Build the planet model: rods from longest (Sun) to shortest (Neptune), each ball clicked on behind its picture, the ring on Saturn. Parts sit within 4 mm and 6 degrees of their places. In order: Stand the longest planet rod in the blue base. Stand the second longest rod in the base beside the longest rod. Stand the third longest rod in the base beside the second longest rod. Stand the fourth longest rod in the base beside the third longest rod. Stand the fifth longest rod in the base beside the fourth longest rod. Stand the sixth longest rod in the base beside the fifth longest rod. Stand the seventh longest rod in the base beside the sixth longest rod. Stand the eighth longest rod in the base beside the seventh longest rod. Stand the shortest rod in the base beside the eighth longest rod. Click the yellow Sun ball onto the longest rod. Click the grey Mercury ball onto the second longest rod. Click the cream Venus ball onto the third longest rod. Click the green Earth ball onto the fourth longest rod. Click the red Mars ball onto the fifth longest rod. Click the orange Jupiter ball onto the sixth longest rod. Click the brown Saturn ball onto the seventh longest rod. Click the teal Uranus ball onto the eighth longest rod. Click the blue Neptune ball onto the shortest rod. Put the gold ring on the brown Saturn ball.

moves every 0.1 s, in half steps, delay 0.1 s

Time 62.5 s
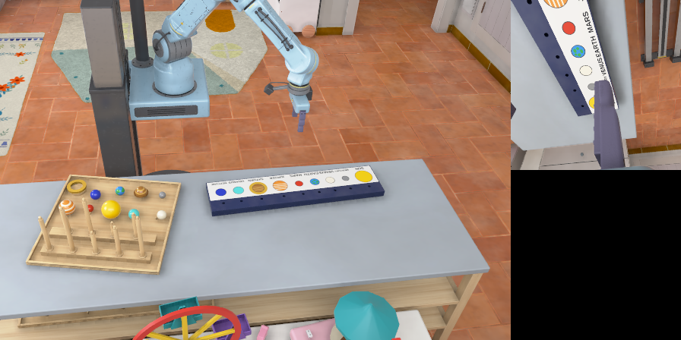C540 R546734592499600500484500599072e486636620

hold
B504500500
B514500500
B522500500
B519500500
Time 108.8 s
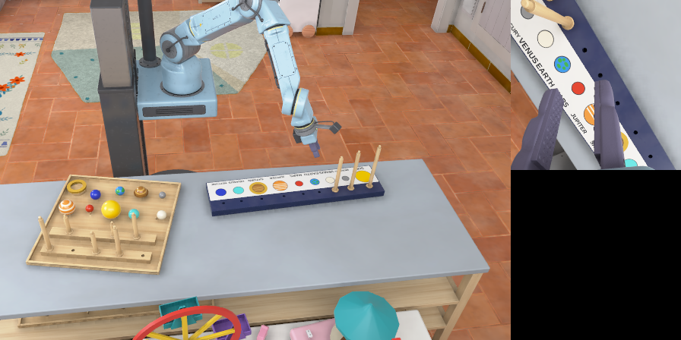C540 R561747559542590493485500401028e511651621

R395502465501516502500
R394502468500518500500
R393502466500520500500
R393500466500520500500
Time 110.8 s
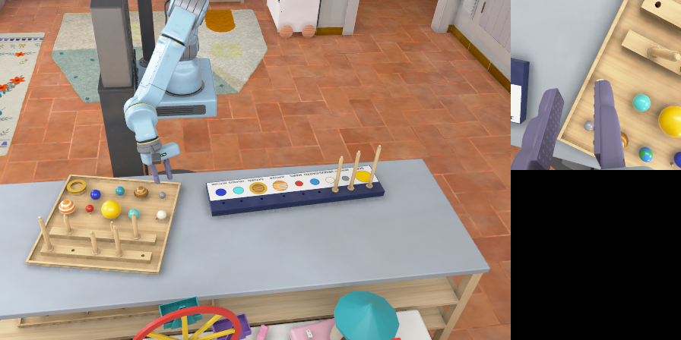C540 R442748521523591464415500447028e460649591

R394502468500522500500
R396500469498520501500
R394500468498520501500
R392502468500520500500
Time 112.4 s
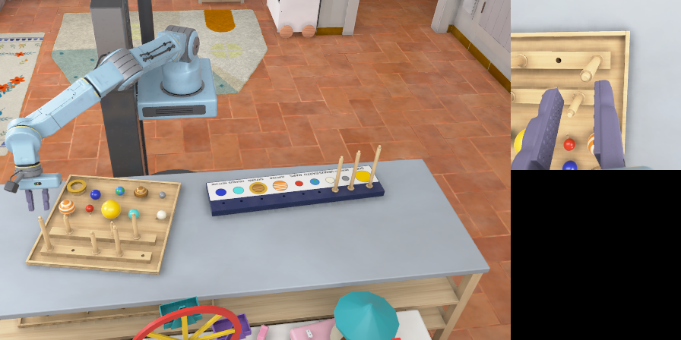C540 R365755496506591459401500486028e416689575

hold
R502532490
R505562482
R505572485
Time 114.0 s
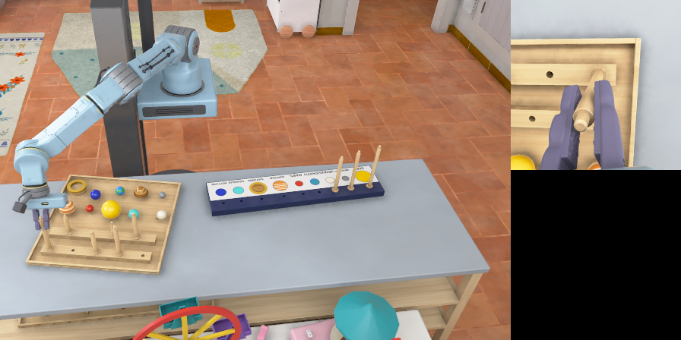C540 R367770494505591458401499486011e415698574

hold
hold
R500480500
R500458500
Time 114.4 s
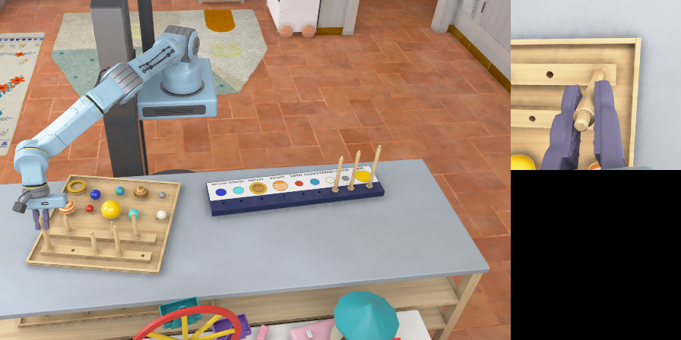C540 R367769494505591458401500486011e416697574

R507436505500498500500
R516422510502494499500
R538416522500492500500
R560426538500490500500
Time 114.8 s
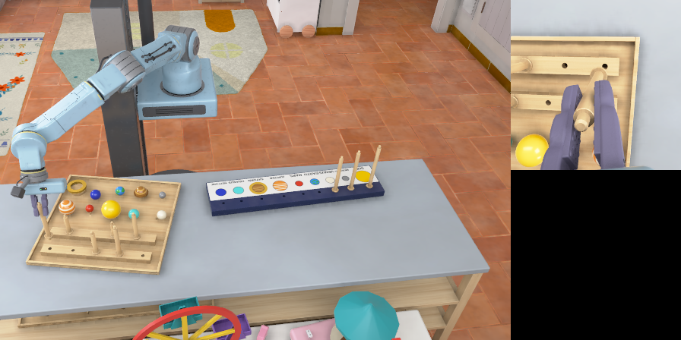C540 R371753496507590458402500483011e421684575

R579446548502486499500
R586466552503484500500
R594480556500484500500
R594488556500484500500
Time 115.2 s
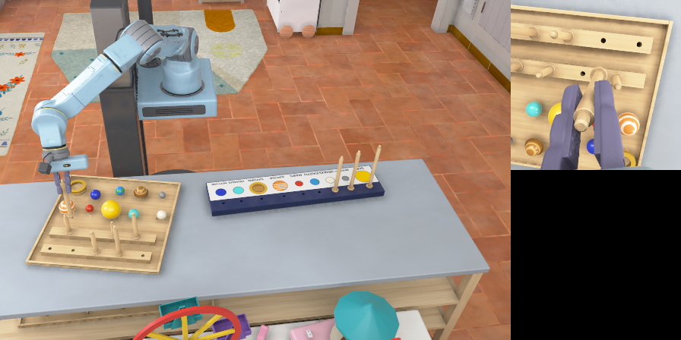C540 R390744507512590459404499472011e435663581

R593492557502482499500
R596494557503480500500
R600496556503480500500
R599498552502478499500
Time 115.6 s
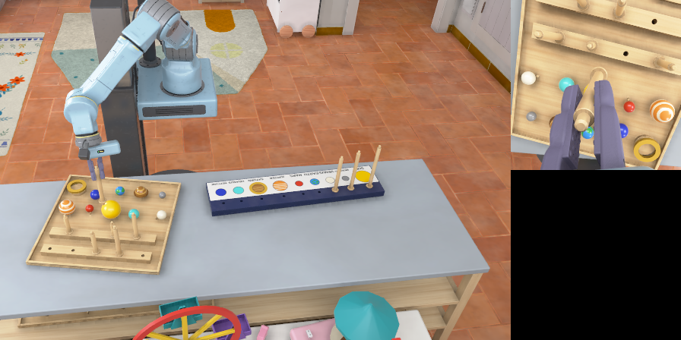C540 R407742519516591461408500460011e444653588

R600500548500478500500
R601502545500478500500
R604504539502476499500
R605504538502476499500
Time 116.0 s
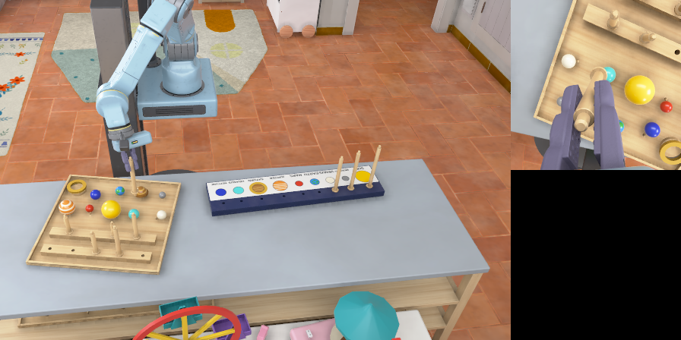C540 R432742530524591465418500443011e455642597

R607506534500476500500
R604508531501476502500e534482523
R604510528500476500500
R607512525500474500500
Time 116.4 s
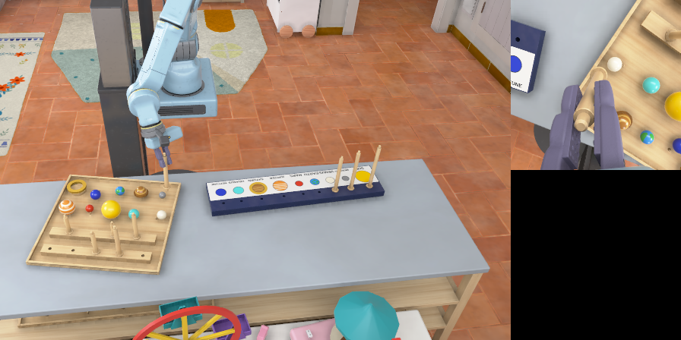C540 R453744537529591469428500431011e461638602

R607512525500474500500
R607510525500476500500
R606510527502476499500
R607512525502476499500
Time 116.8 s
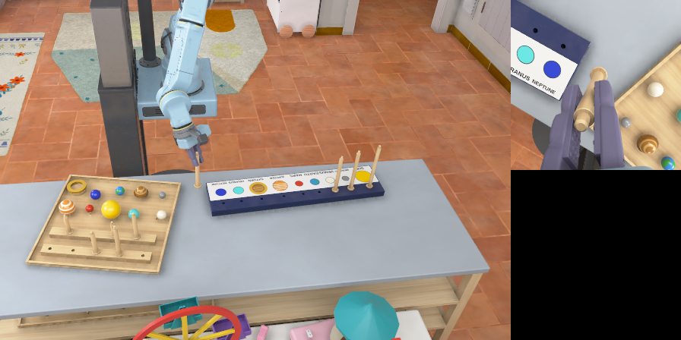C540 R479746543535591477444500417011e473637606

R605512525500476500500
R606510527500476500500
R609510527500476500500
R606510527500478500500
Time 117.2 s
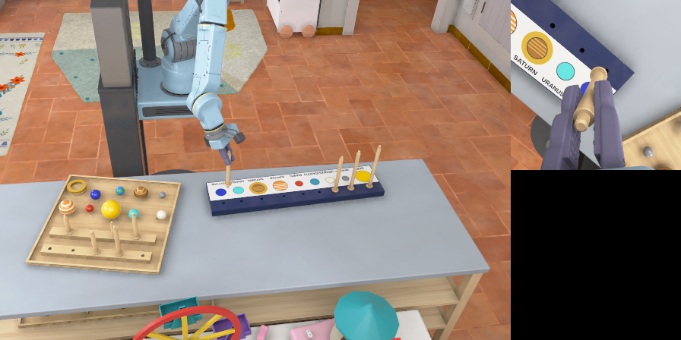C540 R499749548538591483458500409011e480639608

R605510525499480498500e539514511
R609512527499480498500e542516511
R606510527500480500500e549520513
R603510526500480500500
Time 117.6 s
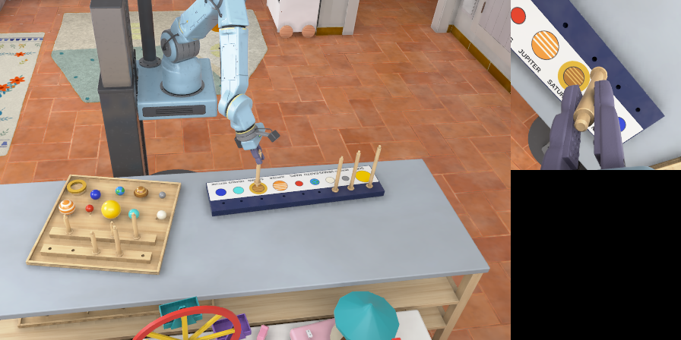C540 R523751554541591488473500404011e490642611

R606510527500482500500
R607510525500484500500
R609512527500484500500
R602512525500486500500
